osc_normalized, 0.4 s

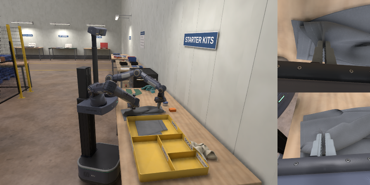R 375 -45 933, -34 77 -54, 92 40 0, 6. L 625 133 891, -14 22 -96, -86 -52 0, 4. Base. Camera 786 -1609 1594, -21 93 -30, 97 22 2

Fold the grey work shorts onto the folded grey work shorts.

[0.093, -0.184, -0.172, -0.026, -0.011, 0.021, 0.88, 0.028, -0.056, -0.101, -0.011, 0.003, 0.041, 0.96, 0.000, 0.000, 0.000]
